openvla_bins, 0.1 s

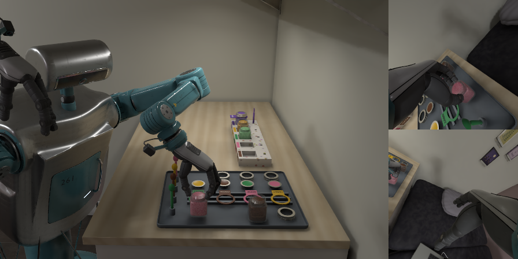R -292 -17 626, 0 93 36, 88 17 -45, 96, tips 15 -12 123, 21 106 124, 4 106 125. L 11 164 938, 1 94 35, -99 -5 15, 34, tips 15 -23 124, 24 -72 125, 7 -72 125. Base. Camera 566, 0 -93 -36

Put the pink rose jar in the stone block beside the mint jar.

128 128 128 128 128 128 255 128 128 128 128 128 128 128 128 128 133 120 137 128 129 128 51 128 128 128 128 128 128 128 128 128 128 128 128
